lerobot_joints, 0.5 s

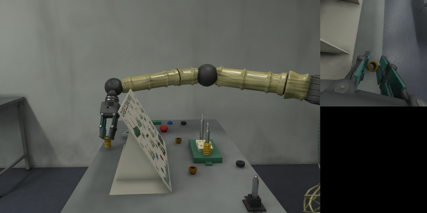R joints 98 35 72 48 134 70 -68, 1026 -309 69, 16 52 -84, 95 -30 0, 27. Torso joints 456. Camera 946 785 439, -14 -96 -22, -99 15 -2
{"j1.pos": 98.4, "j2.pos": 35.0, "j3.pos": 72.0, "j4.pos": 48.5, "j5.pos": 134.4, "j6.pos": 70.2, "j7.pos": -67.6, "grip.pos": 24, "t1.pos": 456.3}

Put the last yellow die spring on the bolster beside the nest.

{"j1.pos": 101.8, "j2.pos": 44.1, "j3.pos": 72.0, "j4.pos": 55.5, "j5.pos": 133.1, "j6.pos": 72.9, "j7.pos": -68.3, "grip.pos": 10, "t1.pos": 456.3}
